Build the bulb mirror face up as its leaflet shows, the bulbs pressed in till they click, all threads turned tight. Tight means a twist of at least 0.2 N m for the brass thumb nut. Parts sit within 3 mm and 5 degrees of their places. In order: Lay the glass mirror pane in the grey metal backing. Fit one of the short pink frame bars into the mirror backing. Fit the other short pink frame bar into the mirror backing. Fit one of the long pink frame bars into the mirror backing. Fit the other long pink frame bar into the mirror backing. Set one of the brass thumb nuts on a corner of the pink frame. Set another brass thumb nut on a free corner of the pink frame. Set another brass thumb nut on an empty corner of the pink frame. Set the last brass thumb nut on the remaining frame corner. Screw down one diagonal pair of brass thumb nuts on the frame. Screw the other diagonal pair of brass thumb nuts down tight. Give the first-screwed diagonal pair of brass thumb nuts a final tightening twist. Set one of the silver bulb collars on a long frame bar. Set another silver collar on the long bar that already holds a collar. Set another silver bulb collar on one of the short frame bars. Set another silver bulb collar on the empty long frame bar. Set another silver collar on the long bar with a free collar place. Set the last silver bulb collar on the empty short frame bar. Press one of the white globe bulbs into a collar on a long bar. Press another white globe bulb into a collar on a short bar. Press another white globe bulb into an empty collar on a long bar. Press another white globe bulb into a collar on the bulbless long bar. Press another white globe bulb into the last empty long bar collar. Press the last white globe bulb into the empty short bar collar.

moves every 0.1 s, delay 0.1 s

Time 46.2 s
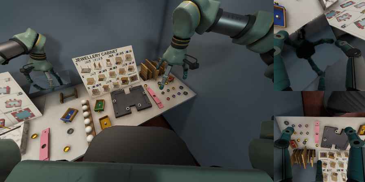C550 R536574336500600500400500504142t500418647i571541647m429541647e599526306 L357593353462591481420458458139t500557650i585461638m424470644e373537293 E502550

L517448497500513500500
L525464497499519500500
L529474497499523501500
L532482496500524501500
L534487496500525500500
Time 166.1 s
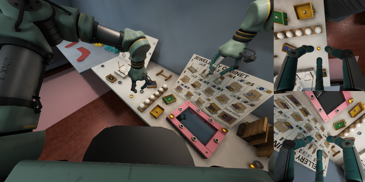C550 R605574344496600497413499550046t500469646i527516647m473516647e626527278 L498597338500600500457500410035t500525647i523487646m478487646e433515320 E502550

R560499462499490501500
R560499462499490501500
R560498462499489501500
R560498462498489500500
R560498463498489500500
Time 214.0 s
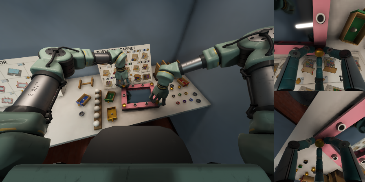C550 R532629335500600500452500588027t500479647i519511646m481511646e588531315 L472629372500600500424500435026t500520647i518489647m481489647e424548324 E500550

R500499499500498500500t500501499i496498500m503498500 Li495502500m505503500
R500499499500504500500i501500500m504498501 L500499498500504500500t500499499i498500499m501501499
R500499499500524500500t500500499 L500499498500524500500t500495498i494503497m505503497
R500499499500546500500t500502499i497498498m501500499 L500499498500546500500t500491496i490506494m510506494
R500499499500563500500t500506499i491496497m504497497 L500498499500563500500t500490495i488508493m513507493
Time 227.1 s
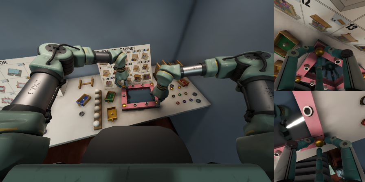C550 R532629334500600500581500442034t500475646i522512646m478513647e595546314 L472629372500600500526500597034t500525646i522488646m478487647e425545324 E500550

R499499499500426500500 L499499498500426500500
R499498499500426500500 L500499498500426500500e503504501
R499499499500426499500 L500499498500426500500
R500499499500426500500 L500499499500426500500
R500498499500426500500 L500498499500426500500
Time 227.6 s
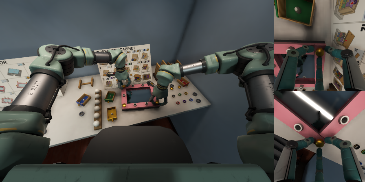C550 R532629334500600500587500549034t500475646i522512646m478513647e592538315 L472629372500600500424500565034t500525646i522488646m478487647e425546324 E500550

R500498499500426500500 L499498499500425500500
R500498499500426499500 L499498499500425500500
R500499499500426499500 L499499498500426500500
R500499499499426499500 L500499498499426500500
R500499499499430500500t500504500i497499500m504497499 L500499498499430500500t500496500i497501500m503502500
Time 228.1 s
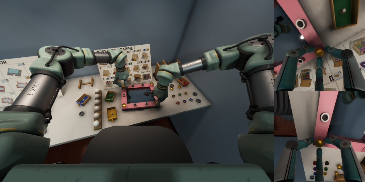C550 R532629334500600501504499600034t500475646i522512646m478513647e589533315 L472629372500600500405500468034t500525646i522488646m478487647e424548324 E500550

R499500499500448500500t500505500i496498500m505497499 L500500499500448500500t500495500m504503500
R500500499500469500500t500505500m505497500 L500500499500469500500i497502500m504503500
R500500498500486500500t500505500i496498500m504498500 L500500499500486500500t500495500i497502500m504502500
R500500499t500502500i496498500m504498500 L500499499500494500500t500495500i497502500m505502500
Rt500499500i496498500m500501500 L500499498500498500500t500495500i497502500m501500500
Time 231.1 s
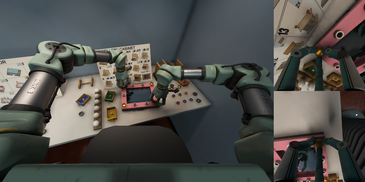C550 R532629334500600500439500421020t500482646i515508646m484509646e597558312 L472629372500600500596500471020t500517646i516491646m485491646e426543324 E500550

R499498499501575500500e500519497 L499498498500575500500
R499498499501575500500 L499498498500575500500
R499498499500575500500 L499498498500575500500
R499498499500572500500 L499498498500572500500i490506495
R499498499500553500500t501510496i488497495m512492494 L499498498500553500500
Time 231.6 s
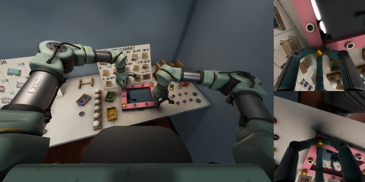C550 R532630334500600500401500512020t500482646i515509646m484509646e598567311 L472630372500600500524500403020t500517646i515491646m484491647e426543324 E500550

hold
Rt501509497i490498496m511493495 Lt500492497i492505496m512506495
Rt501507497i492499497m509494495 L499498499500503500500t500494498i494504497m510504496
Rt501507497
Rt501507497 Lm511505495
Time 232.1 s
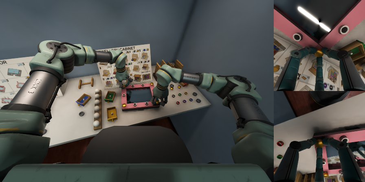C550 R532629334500600500417500555020t500482647i515509646m484510647e598571310 L472630372500600500478500402020t500517646i516491646m483491647e427543324 E500550

Rt501507497 Lm510505495
R499498499500499500500t500504499i496499499m505497498 L499498498500499500500t500496499i497502499m505503498
R499498499500497500500t500500499i500499500m500500501 L499498498500497500500t500499500i499500500m500500501
R499498499501496500500t500498500i501501500m499501500 L499498498500495500500t500501500i501499500m499499500
R499497499501494500500t500497500i502502500m498501500 L499497499500494500500t500503500i502499500m498499500
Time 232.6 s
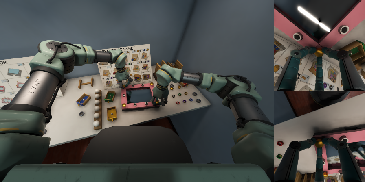C550 R532629334500600500416500554023t500481647i516509647m483510647e598571310 L472629372500600500480500402022t500518647i517491647m483490648e427543324 E500550

R500497499500483500500t500497500i503503500m497502499 L499497499500483500500t500504499i503498499m497498499
R500498499500463500500t500495500i505503500m495503500 L500497499500463500500t500507499i505497499m495497499
R500499499500443500500m496502500 L500498498500443500500i505497500
R500499499500432500500i503501500m498501500 L500499498500432500500i502499501m498499500
R500498499500427500500 L499499498501427500500
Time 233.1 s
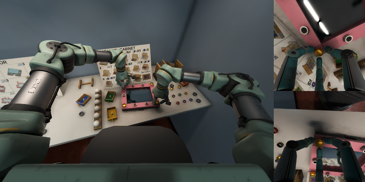C550 R532629334500600500400500504034t500474647i521513646m478513647e598566311 L472629372500600499532499405035t500525646i523487646m478487647e427543324 E500550

R500498499500426499500 L499499499501426500500
R500499498500426499500 L499499499500426500500
R499499498500426499500 L500499499500426500500e505502501
R499499499499426500500 L500498499500426500500
R499498499499426500500 L500498499500426500500
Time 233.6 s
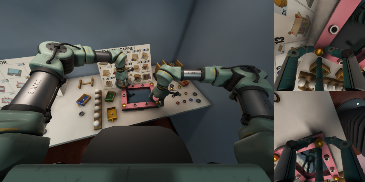C550 R532629334500600501436501423035t500474647i522513647m478513647e598559312 L472629372500600499595500467035t500526646i522488647m478487647e426544324 E500550

R500498499500426500500 L500498498500425500500
R500498499500426500500 L499499498500425500500
R500498499500426500500e494479504 L499499498500425500500e502504501
R499498499500426500500 L500499498500426500500
R499499499500426500500 L500498499500426500500
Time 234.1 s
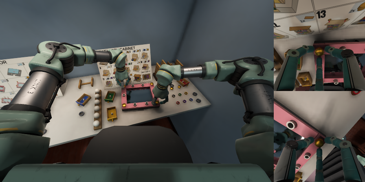C550 R532629334500600500532500405035t500474647i522513647m478513647e596551313 L472629372500600500577500564035t500526646i522488647m478487647e426543324 E500550

R499499499500426500500 L500499499500426500500
R500499499500426500500 L499498499500426500500
R500498499500426500500 L499499498500426500500
R500499499500425500500 L499498498500426500500
R500498499500425500500 L500499498500425500500
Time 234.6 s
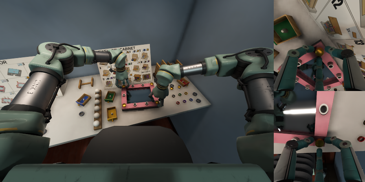C550 R532629334500600500598500478035t500474647i522513647m478513647e594544314 L472629372501600500485500599035t500526646i522488647m478487647e426544324 E500550

R500499499500426499500 L500498499500425500500
R500498499500426500500 L500499499499425500500
R500499499500426500500 L499499499499426500500
R500498499500426500500 L499499498499426500500
R499499499500426499500 L499499498500426500500
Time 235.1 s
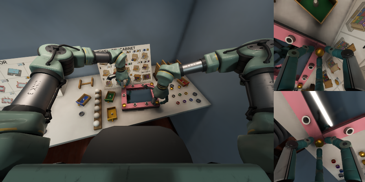C550 R532629334500600500569500573035t500474647i522513647m478513647e592538315 L472629372500600500408501538035t500526646i522488647m478487647e425545324 E500550

R499498499500426499500 L500498498500425501500
R499499498500426499500 L500499499500425500500
R500498499499426500500 L500498499500426500500
R500499498499437500500t500506500i496498500m505497500 L500499499500438500500t500496501i495502500m505503500
R500500499500458500500 L499500498500458500500
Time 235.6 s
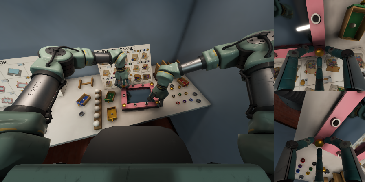C550 R532629334500600500474500597035t500474647i521512647m478513647e589533315 L472629372500600500419500441035t500526646i522488647m478487647e424547324 E500550

R500501499500478500500t500506500i496498500 L500501498500478500500t500495500i495503500m505503500
R500501499500491500500t500506500i496497500m505497500 L500500499500491500500t500494500i495503500m505503500
Rt500506500i496497500m505497500 Lt500494500i495503500m501501500
R500499499500500500500t500501499i496497500m500500499 L500499498500500500500t500495500i499500500m500500499
R500499499500514500500t500504498i497498499m504497498 L500499498500514500500t500497498i496502497m506503497
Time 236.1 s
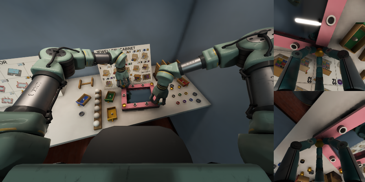C550 R532629335500600500448500585022t500482648i516510647m483510648e588531316 L472629372500600500439500421022t500518647i516491648m482490648e424548324 E500550

R500500499500536500500t500508496i493496496m509494495e500505501 L500499499500536500500t500494496i491505495m512507495
R500499499500557500500t500510496i491495495m511493495 L500499499500557500500t500491495i487508493m516509493
R500499499501569500500 L500499499500569500500
R499499498501574500500 L500498498500573500500i488508494
R499499499501575500500i490495495m510492495 L500498498500575500500
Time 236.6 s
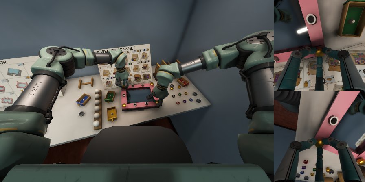C550 R532629334500600500504500600020t500483647i516509647m484510647e589533315 L472629372500600500405500468020t500518646i515491646m483491647e425547324 E500550

R499499499500575500500t500510495i489494494m511491494 L499498498500575500500m515506493
R500499499500575500500t500511495i488493493m513490493 L499498498500576499500
R500498498500576500500 L500498498500576499500
R500498498501576500500 L500498498500576499500
R500498498501576500500m512490493 L500498498501575500500
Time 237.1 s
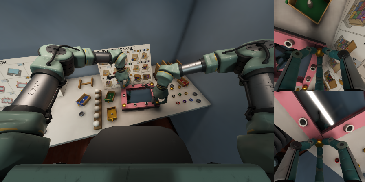C550 R532629334501600500588500547020t500483647i515509646m485510647e592539315 L472629372500600499424501566020t500518646i515491646m484491647e425546324 E500550

R500498499501575500500 L500498498501575500500
R500498499501575500500 L500498498501575500500
R499498499501575500500 L500498498500576500500
R499498498501575500500 L500498498500576500500
R499498498501576500500 L500498498500576500500
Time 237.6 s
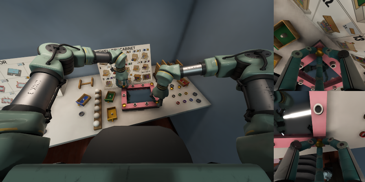C550 R532629334501600500585500448020t500483647i516509646m485510647e595545314 L472629372500600500518500598020t500518646i515492647m484491647e426545324 E500550

R500498498500576500500e505517498 L500498498500575500500
R500498498500576500500 L500498498500575500500
R500498498500575500500 L500498498500575500500
R499498498501575500500 L500498498500576499500
R499498498501575500500 L500498498500576499500
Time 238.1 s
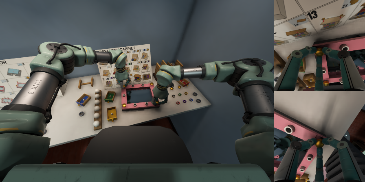C550 R532630334500600500487500401020t500483647i516509646m485510647e597554313 L472630372500600500597500524020t500518646i516492647m485491647e426544324 E500550

R499498498501575500500i487494494m511489494 L500498498500576499500
R499498498500575500500 L500498498501575500500
R500498499500576500500 L500498498501575500500
R500498499500576500500 L500498498500575500500
R500498499501576500500e500520497 L500498498500576500500
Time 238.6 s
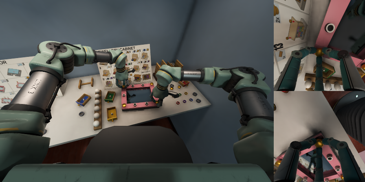C550 R532630334500600500408500461020t500482647i515509646m484509647e598563311 L472630372500600500570500428020t500517646i515491647m484490647e426543324 E500550

R499498499501575500500 L500498498500576500500i488509493m513507494
R499498499501575500500 L500498498500576500500
R499498499500563500500 L499498498500563500500
R500498499500541500500 L499498498500541500500
hold
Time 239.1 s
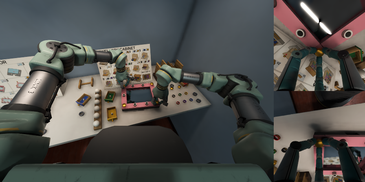C550 R532629334501600500411501546020t500482647i515509646m484509647e598569310 L472629372500600500489500401020t500518646i515491647m484490647e427543324 E500550

Rt500508497i493495496m509493495 Lt500492496i490507494m512506494
Lt500493497i491507495m511506495
Lt500492496i489507494m512506494
Rt500507497i494496497m507494496 L500498498t500495498i493505497m508504497
R500498498500498500500t500502499i498499499m502498499 L500498498500498500500t500498499i498502499m503501499
R500498498500496500500t500499500i501500500m499500500 L500498498500496500500t500501500i501500500m499500500
R500497499500495500500t500498500i502501500m498501500 L500497498500494500500t500502500i502499500m498499500
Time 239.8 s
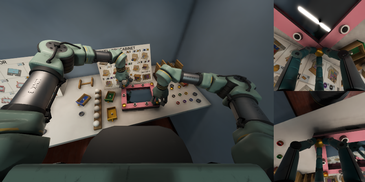C550 R532629334501600500416501555021t500482647i516509646m483509647e598570310 L472629372500600500479500402021t500518646i516491647m483490647e427543324 E500550

R500497499500491500500t500497500i503501500m497501500 L500497498500490500500t500503500i503499500m498499500
R500497499500473500500t500496500i504502500m497502500 L500497498500474500500t500504500i503498500m497498500
R499498499500456500500t500494500i505503500m495503500 L499498498500458500500t500506500i505497500m495497499
R499499499500459500500t500495499i504502500m497502499 L499498499500460500500m496498499
R499498499500474500500 L499499499500474500500m498499499
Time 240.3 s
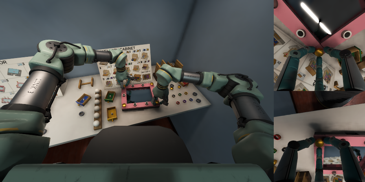C550 R532629334501600500405501533031t500477647i520512647m479512647e598568311 L472629372500600500503500400031t500523647i520489647m480488647e427542324 E500550

hold
hold
R500499499
Rt500501500
R500492499 L499492498
R500480499 L499480498
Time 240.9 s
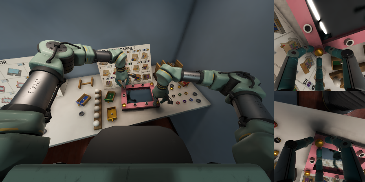C550 R532629334501600500401500510036t500474646i522513647m477513646e598566311 L472629372500600500526500403036t500526647i523487647m478487646e427543324 E500550

R498468506500497500500 L500469491500497500500
R497463519500490500500 L501463479500491500500
R495466534500484500500 L503465464500485500500
R494472546500480500500 L503472452500480500500e480472490
R493479552500478500500 L505479445500479500500e480474489
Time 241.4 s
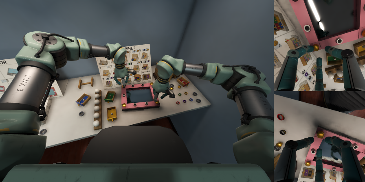C550 R532619339500600500400500503036t500474646i522513647m477513646e596559313 L472619367500600500533500406036t500526647i523487647m478487646e423535322 E500550

R493483556500477500500 L505483441500478500500
R493486557500477500500 L505486439500478499500
R493488558501477500500 L505488439499477499500
R494494556501477500500 L505494440499477499500
R494502553501477500500 L505503442499477500500
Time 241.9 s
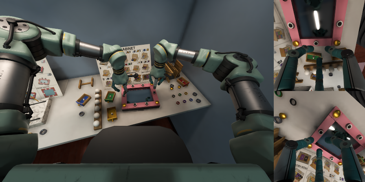C550 R529612362500600499404500472036t500474646i522513647m477513646e585551319 L475612344500600501559500419036t500526647i523487647m478487646e415525318 E500550

R496512543501481500500 L504513453499481500500
R497519526501488500500 L503520470
R499520511 L502519486
R500513502 L501513495500498500500
hold
